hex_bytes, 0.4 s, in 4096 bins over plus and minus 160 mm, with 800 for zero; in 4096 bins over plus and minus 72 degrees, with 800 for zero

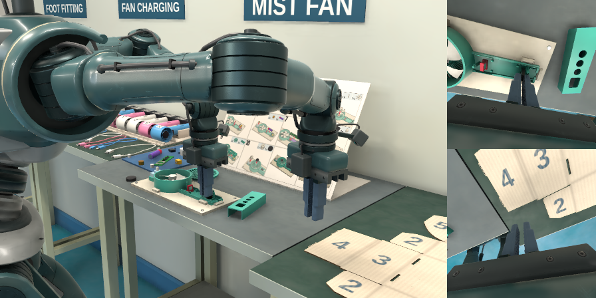R 163 353 826, 0 100 0, 52 0 -86, 10. L -44 417 1105, 2 100 0, 70 -1 -72, 5. Base. Camera 452, 0 27 96, 100 0 0

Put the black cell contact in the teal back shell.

800800800800800800E7F7F5800802800800800FFF800800800
